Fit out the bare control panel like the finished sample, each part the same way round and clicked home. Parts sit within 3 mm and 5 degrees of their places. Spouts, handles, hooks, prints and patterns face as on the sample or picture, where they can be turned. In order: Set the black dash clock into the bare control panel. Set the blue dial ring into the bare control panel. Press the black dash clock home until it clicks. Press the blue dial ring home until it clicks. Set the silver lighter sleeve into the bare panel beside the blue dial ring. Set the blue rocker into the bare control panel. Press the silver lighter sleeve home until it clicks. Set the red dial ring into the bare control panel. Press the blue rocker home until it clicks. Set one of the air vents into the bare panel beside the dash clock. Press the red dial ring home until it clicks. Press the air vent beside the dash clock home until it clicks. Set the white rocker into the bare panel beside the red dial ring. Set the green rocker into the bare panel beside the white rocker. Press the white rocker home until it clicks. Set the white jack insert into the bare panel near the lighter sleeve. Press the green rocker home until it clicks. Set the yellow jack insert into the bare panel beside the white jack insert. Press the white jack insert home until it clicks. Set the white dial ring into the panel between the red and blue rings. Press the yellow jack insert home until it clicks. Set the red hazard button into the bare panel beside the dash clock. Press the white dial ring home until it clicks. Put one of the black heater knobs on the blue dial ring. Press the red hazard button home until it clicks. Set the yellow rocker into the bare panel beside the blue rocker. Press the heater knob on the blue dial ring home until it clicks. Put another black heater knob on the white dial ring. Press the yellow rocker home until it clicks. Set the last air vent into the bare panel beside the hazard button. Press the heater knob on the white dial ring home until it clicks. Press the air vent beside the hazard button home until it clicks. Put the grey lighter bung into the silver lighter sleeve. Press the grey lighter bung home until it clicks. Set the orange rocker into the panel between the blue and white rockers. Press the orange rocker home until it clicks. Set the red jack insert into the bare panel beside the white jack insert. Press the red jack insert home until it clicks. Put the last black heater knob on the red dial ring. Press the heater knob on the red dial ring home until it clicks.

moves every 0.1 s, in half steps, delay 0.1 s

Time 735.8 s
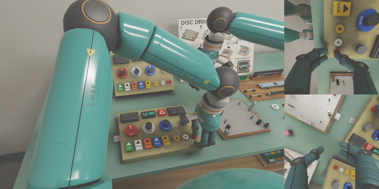C542 R562596377500600500424500434040t500471645i512528646m488528646e629550348 L550615328500600503481497598016t500515642i512482646m488482646e482525322

Lt500506505
Lt500507505
Lt500507505
L499520496494500501500t500508505
L500500500498500500500t500508506e501494496
L493478507t500508505
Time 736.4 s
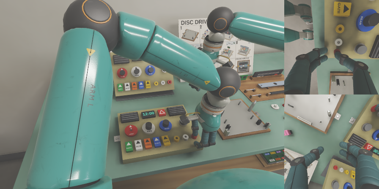C542 R562596377500600500424500434040t500471645i512528646m488528646e629550348 L550614327500600503481497598017t500517644i512482646m488482646e483525322

L481456513
L457450525t500505498i500494500m500494500
L423464543496500499500t500502497
L398482554
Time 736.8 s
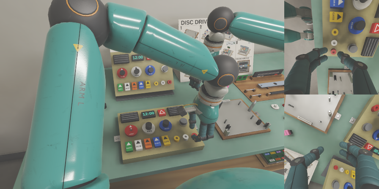C542 R562596378500600500424500434040t500471645i512528646m488528646e629550348 L546607330500600503481497598026t500525649i512481646m488481646e477521320

L389494559496500501500
L387498561t500499499
L387500562
L387500561e425518474
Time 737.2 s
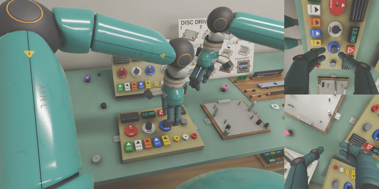C542 R562596378500600500424500434040t500471645i512528646m488528646e629550348 L523605342500600500481500598032t500525646i512476646m488477646e456525317

L385500560e434516472
L387500561e440522475
L387502561e447524478
L387500562e457522480
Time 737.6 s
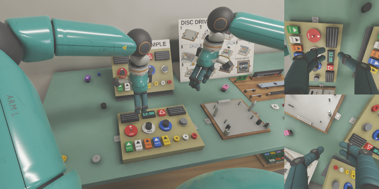C542 R562596378500600500424500434040t500471645i512528646m488528646e629550348 L498605355500600500481500598031t500525645i512476646m488477646e440530311

L387500561e464522483
L394510556e473524491
L405522552e482526499
L428538540
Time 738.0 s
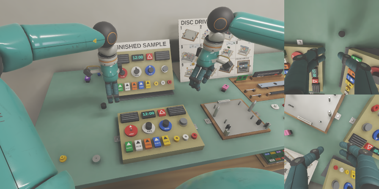C542 R562596378500600500424500434040t500471645i512528646m488528646e629550348 L474605368500600500481500598031t500525645i512476646m488477646e432535308

L460550521
L486542510
L498522502
hold
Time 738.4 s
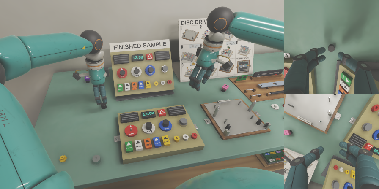C542 R562596378500600500424500434040t500471645i512528646m488528646e629550348 L464614374500600500481500598031t500525645i512476646m488477646e430541309

hold
hold
hold
L500510502
L498520502
